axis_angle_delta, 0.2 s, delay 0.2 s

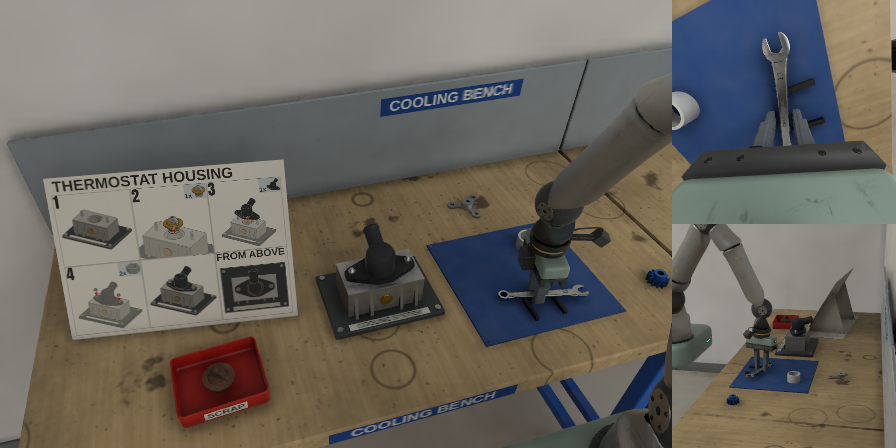R 425 -78 873, -2 -7 -100, -97 26 0, 24. Camera -142 477 1657, 73 -19 -66, -26 -96 -1

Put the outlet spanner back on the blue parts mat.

position: -1.6 0.3 6.3; rotation: 0.80 -0.43 -0.41 1.3; gripper: 3.6
